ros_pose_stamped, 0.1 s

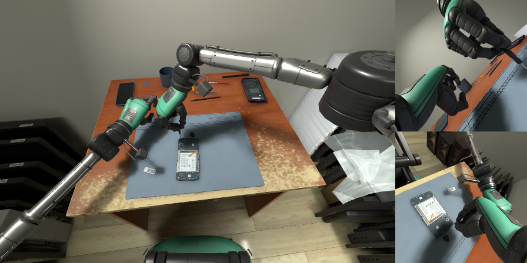R 479 64 845, 0 -19 -98, -40 90 -18, 0, tips 16 37 124, 21 50 122, 4 48 119, -9 33 67, -19 34 62. L 578 161 825, 74 -24 -63, -54 37 -76, 10, tips 17 -29 107, 18 -65 108, 7 -44 74, -10 -41 65, -21 -40 59. Base. Head 0 44. Camera 147 0 1259, 60 0 -80, 0 -100 0
right_pose: {position: {x: 0.4790, y: 0.0638, z: 0.8451}, orientation: {x: 0.206, y: -0.974, z: 0.096, w: 0.019}}
right_gripper: {position: 0.0000}
right_thumb: {thumb_x: 0.0161, thumb_y: 0.0369, thumb_z: 0.1241}
right_index: {index_x: 0.0207, index_y: 0.0498, index_z: 0.1219}
right_middle: {middle_x: 0.0040, middle_y: 0.0482, middle_z: 0.1193}
right_ring: {ring_x: -0.0087, ring_y: 0.0328, ring_z: 0.0672}
right_little: {little_x: -0.0195, little_y: 0.0338, little_z: 0.0622}
left_pose: {position: {x: 0.5776, y: 0.1610, z: 0.8247}, orientation: {x: -0.461, y: 0.777, z: -0.322, w: 0.282}}
left_gripper: {position: 0.0104}
left_thumb: {thumb_x: 0.0172, thumb_y: -0.0290, thumb_z: 0.1066}
left_index: {index_x: 0.0177, index_y: -0.0651, index_z: 0.1076}
left_middle: {middle_x: 0.0067, middle_y: -0.0437, middle_z: 0.0736}
left_ring: {ring_x: -0.0096, ring_y: -0.0407, ring_z: 0.0655}
left_little: {little_x: -0.0209, little_y: -0.0396, little_z: 0.0593}
base: {forward: 0.0000, left: 0.0000, turn_left: 0.000}
head: {pan: 0.003, tilt: 0.766}

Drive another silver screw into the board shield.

right_pose: {position: {x: 0.4794, y: 0.0637, z: 0.8449}, orientation: {x: 0.201, y: -0.975, z: 0.092, w: 0.018}}
right_thumb: {thumb_x: 0.0163, thumb_y: 0.0441, thumb_z: 0.1218}
right_index: {index_x: 0.0204, index_y: 0.0466, index_z: 0.1208}
right_middle: {middle_x: 0.0045, middle_y: 0.0459, middle_z: 0.1182}
right_ring: {ring_x: -0.0088, ring_y: 0.0320, ring_z: 0.0678}
right_little: {little_x: -0.0190, little_y: 0.0334, little_z: 0.0625}
left_pose: {position: {x: 0.5779, y: 0.1609, z: 0.8246}, orientation: {x: -0.462, y: 0.777, z: -0.322, w: 0.281}}
left_gripper: {position: 0.0102}
left_middle: {middle_x: 0.0067, middle_y: -0.0437, middle_z: 0.0738}
left_ring: {ring_x: -0.0096, ring_y: -0.0407, ring_z: 0.0651}
left_little: {little_x: -0.0207, little_y: -0.0395, little_z: 0.0593}
base: {forward: 0.0000, left: 0.0001, turn_left: 0.000}
head: {pan: 0.004, tilt: 0.766}
